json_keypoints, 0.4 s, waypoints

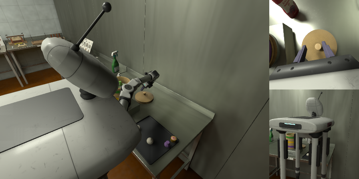R 793 501 133, -9 51 -86, 99 16 -1, 53. Base. Camera 91 -380 872, 46 69 -56, 83 -56 -1
{"arm": {"points": [804.2, 440.2, 235.3, 757.5, 495.8, 133.1, 829.1, 507.1, 132.2]}, "base": [0.0, 0.0, 0.000]}

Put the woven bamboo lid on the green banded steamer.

{"arm": {"points": [809.5, 438.2, 196.3, 767.2, 501.8, 96.9, 839.4, 508.1, 96.7]}, "base": [-0.1, 0.1, 0.000]}
